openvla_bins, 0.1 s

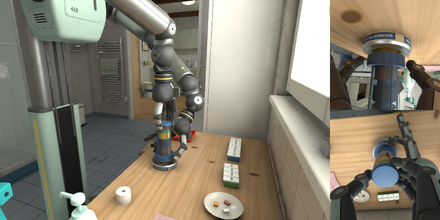R -4 49 701, 1 97 25, 37 -24 90, 45, tips 0 -31 144, 23 19 145, 0 31 147, -23 22 146. L 1 158 737, -51 81 -29, 69 18 -71, 81, tips 0 50 145, 23 -99 132, 0 -49 147, -23 -102 129. Base. Camera 385, 0 -97 -25

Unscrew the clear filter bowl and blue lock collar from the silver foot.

128 128 128 128 128 128 60 128 128 128 128 128 128 128 128 128 128 128 128 128 128 127 128 129 128 132 128 129 128 128 128 128 128 128 128 128 128 128 128 128 128
